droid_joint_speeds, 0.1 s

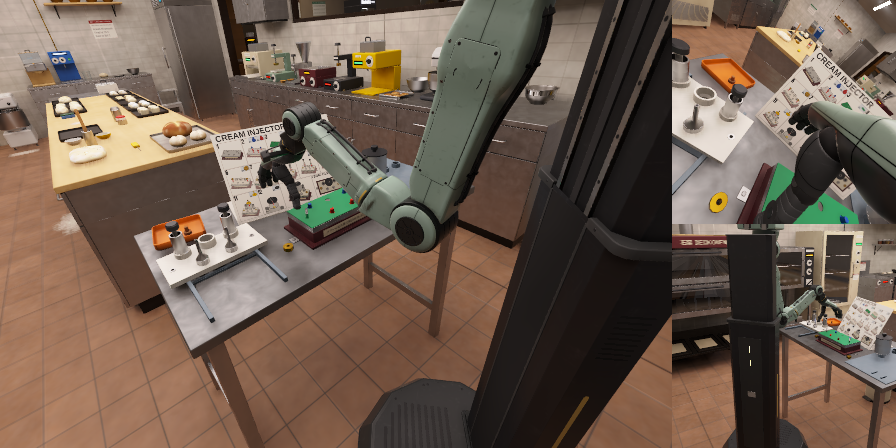R joints 34 6 115 -6 -82 7, 515 -294 139, 3 -4 -100, 74 -67 4, 115, tips 20 -29 138, 28 141 139, 5 142 140, -16 142 135. Torso joints 747. Base. Camera 210 472 535, 16 -83 -53, -99 -15 -6

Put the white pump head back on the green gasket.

[-0.52, 0.25, -0.28, -0.33, -0.04, 0.45, 0.00, 0.000, 0.000, 0.000, 0.000, 0.000, 0.000, 0.000, 0.000, 0.000, 0.000, 0.000, 0.000, 0.000, 0.000, 0.000, 0.00]
